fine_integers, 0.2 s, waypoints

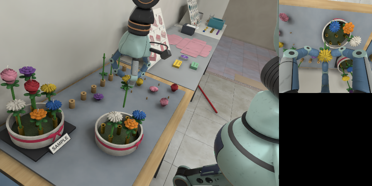R 391 156 203, 1 0 -100, 44 90 1, 34, tips 0 -27 132, 21 12 133, -22 11 132. Base. Camera 186 638 512, 26 -79 -55, -89 -42 18
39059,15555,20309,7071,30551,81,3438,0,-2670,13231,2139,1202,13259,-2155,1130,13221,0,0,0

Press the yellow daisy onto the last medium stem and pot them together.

37072,15981,19309,7890,30437,57,1950,0,-2455,13058,1675,961,12963,-1601,927,12979,6,0,0
